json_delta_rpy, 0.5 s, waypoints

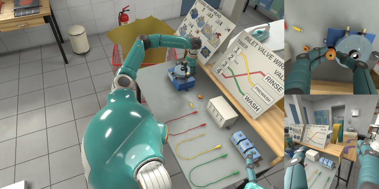R 376 -365 427, 88 47 -7, 48 -88 4, 126, tips 0 -75 146, 12 74 147, -12 74 147. L 527 366 140, -1 0 -100, -9 100 1, 18, tips 0 18 144, 12 -16 145, -12 -17 146. Base. Camera -79 -435 1050, 21 61 -76, 94 -34 -1

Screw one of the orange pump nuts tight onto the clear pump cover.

{"right": {"position": {"x": 0.0, "y": -0.4, "z": -0.3}}, "left": {"position": {"x": 1.6, "y": -2.1, "z": 1.0}, "rotation": {"roll": -0.8, "pitch": 0.2, "yaw": -63.1}, "grip": 0.02, "thumb": {"thumb_x": 0.0, "thumb_y": -18.9, "thumb_z": -8.1}, "index": {"index_x": 0.0, "index_y": 12.5, "index_z": -4.3}, "middle": {"middle_x": 0.0, "middle_y": 14.4, "middle_z": -6.1}}}
